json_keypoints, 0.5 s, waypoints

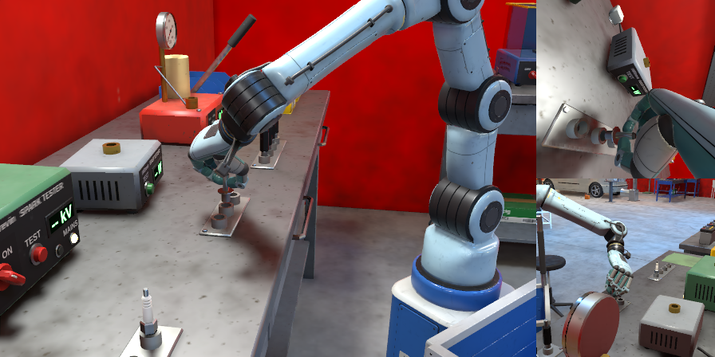R 445 502 66, 27 -49 -83, 91 40 5, 1, tips 21 40 129, 22 66 130, 7 52 79, -12 50 70, -26 48 63. Camera -372 990 434, 76 -54 -35, -58 -81 0
{"arm": {"points": [412.8, 560.8, 165.8, 434.9, 497.3, 65.8, 454.3, 505.9, 67.0], "thumb": [20.8, 40.1, 128.6], "index": [22.1, 66.2, 129.9], "middle": [7.4, 52.3, 78.8], "ring": [-11.9, 49.8, 70.1], "little": [-25.7, 48.4, 63.4]}}

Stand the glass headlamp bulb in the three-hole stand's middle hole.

{"arm": {"points": [413.5, 562.0, 154.2, 436.1, 498.7, 54.3, 454.4, 506.7, 55.4], "thumb": [21.0, 42.7, 127.9], "index": [22.5, 63.7, 128.7], "middle": [7.2, 52.3, 81.1], "ring": [-12.1, 49.9, 70.2], "little": [-24.7, 47.4, 64.8]}}
